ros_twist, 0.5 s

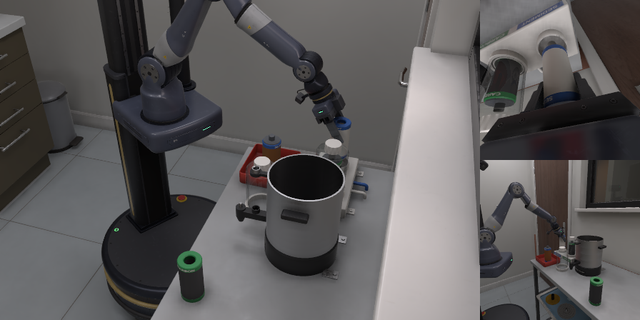R 592 282 148, 46 24 -86, -47 88 -1, 55. Base. Camera 1400 -700 957, -65 49 -59, 61 79 -1

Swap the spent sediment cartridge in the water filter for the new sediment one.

twist: {linear: {x: 0.002, y: -0.003, z: -0.012}, angular: {x: 0.00, y: 0.00, z: 0.00}}
gripper: {position: 0.046}
cmd_vel: {linear: {x: 0.000, y: 0.000}, angular: {z: 0.000}}
